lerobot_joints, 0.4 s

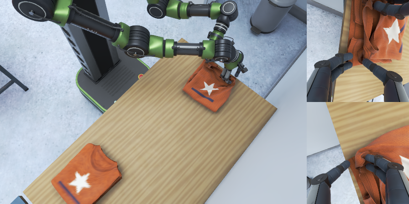R joints -38 49 45 16 -50 130, 687 236 45, 33 -5 -94, -25 -97 -3, 34, tips 0 -26 145, 12 25 146, -12 25 146. L joints 24 11 98 71 -107 96, 542 243 42, 20 -42 -88, 8 -89 45, 21, tips 0 19 143, 12 -19 145, -12 -19 145. Torso joints 529. Base. Camera 748 -410 1102, -23 26 -94, 74 67 1
{"right_j1.pos": -37.9, "right_j2.pos": 48.5, "right_j3.pos": 45.0, "right_j4.pos": 15.6, "right_j5.pos": -50.3, "right_j6.pos": 130.0, "right_grip.pos": 27, "right_thumb_x.pos": 0.0, "right_thumb_y.pos": -26.4, "right_thumb_z.pos": 145.4, "right_index_x.pos": 11.5, "right_index_y.pos": 24.9, "right_index_z.pos": 146.4, "right_middle_x.pos": -11.5, "right_middle_y.pos": 25.1, "right_middle_z.pos": 146.3, "left_j1.pos": 23.5, "left_j2.pos": 11.4, "left_j3.pos": 98.2, "left_j4.pos": 70.9, "left_j5.pos": -106.9, "left_j6.pos": 95.5, "left_grip.pos": 17, "left_thumb_x.pos": 0.0, "left_thumb_y.pos": 19.0, "left_thumb_z.pos": 143.2, "left_index_x.pos": 11.5, "left_index_y.pos": -19.4, "left_index_z.pos": 145.0, "left_middle_x.pos": -11.5, "left_middle_y.pos": -19.0, "left_middle_z.pos": 145.2, "t1.pos": 529.3, "forward.pos": 0.0, "left.pos": 0.0, "turn_left.pos": 0.0}

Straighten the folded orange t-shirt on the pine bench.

{"right_j1.pos": -38.8, "right_j2.pos": 48.6, "right_j3.pos": 44.8, "right_j4.pos": 16.8, "right_j5.pos": -46.4, "right_j6.pos": 128.6, "right_grip.pos": 27, "right_thumb_x.pos": 0.0, "right_thumb_y.pos": -27.0, "right_thumb_z.pos": 145.0, "right_index_x.pos": 11.5, "right_index_y.pos": 25.0, "right_index_z.pos": 146.1, "right_middle_x.pos": -11.5, "right_middle_y.pos": 25.3, "right_middle_z.pos": 146.2, "left_j1.pos": 25.4, "left_j2.pos": 12.4, "left_j3.pos": 99.0, "left_j4.pos": 68.6, "left_j5.pos": -109.3, "left_j6.pos": 95.2, "left_grip.pos": 27, "left_thumb_x.pos": 0.0, "left_thumb_y.pos": 26.4, "left_thumb_z.pos": 145.2, "left_index_x.pos": 11.5, "left_index_y.pos": -25.1, "left_index_z.pos": 146.5, "left_middle_x.pos": -11.5, "left_middle_y.pos": -25.2, "left_middle_z.pos": 146.7, "t1.pos": 529.4, "forward.pos": 0.0, "left.pos": 0.1, "turn_left.pos": 0.0}
